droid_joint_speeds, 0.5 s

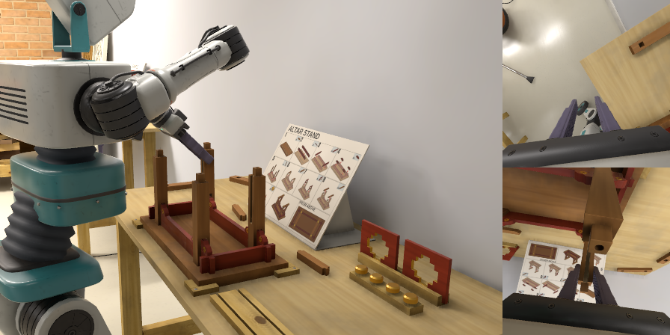R joints 113 -1 -107 115 -110 95 132, 442 -5 200, 68 -21 -70, 29 96 -1, 30. L joints 102 95 -94 125 -87 97 -100, 310 420 159, 0 0 -100, 77 -64 0, 43. Torso joints 339. Base. Camera -432 -1102 494, 68 70 -22, 72 -69 1

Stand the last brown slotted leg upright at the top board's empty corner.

[-0.01, 0.00, -0.01, -0.01, 0.00, -0.01, -0.01, 1.00, 0.00, 0.00, 0.00, 0.00, 0.00, 0.00, 0.00, 0.67, 0.000, 0.000, 0.000, 0.000]
